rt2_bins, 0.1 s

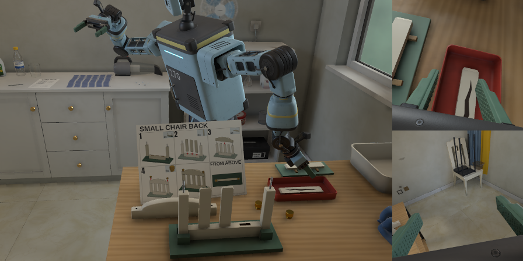R 451 -262 539, 81 51 -29, 55 -83 9, 110. L -125 634 84, -60 31 -74, 47 88 0, 56. Base. Camera 912 1336 812, -51 -75 -43, -83 55 3

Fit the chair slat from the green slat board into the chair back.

0 128 128 128 128 128 128 0 111 117 130 129 130 130 125 128 128 128
